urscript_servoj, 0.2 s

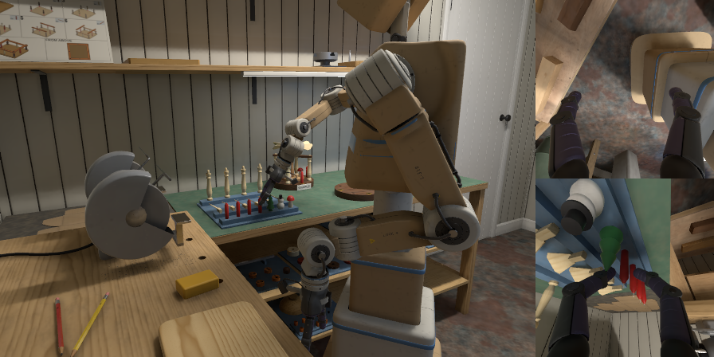R joints 82 38 -114 95 -34 -24 23, 486 -215 855, 45 22 -87, -43 90 0, 25, tips 0 -22 146, 0 20 147. L joints -34 -7 0 115 30 -79 57, 130 290 704, 0 0 -100, 0 -100 0, 126, tips 0 75 146, 0 -74 147. Torso joints 556. Base. Camera -58 967 1263, 39 -89 -24, -92 -40 -1
servoj([1.4233, 0.6575, -1.9834, 1.6654, -0.5867, -0.4150, 0.3997]) # right
rq_move(204) # right
set_thumb([0.000, -0.022, 0.146]) # right
set_index([0.000, 0.020, 0.147]) # right
servoj([-0.5956, -0.1199, -0.0003, 2.0059, 0.5247, -1.3702, 0.9864]) # left
rq_move(0) # left
set_thumb([0.000, 0.075, 0.146]) # left
set_index([0.000, -0.074, 0.147]) # left
set_torso([0.556])
set_base([0.000, 0.000, 0.0000])

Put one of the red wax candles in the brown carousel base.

servoj([1.4091, 0.6453, -1.9868, 1.6408, -0.5684, -0.4127, 0.3880]) # right
rq_move(203) # right
set_index([0.000, 0.021, 0.147]) # right
servoj([-0.5963, -0.1199, -0.0004, 2.0069, 0.5247, -1.3706, 0.9863]) # left
set_base([0.000, 0.000, -0.0002])
